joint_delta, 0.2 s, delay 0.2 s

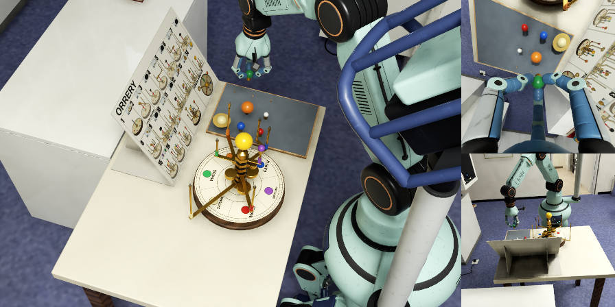R joints 35 26 97 6 50 -33, 416 -292 196, 1 -1 -100, 100 -8 1, 17, tips 0 -17 145, 14 8 145, -14 8 145. Torso joints 277. Base. Camera 113 698 1265, 19 -54 -82, -92 -38 4

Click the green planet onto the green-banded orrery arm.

R411396587487512681485t500511495i485492492m515492492
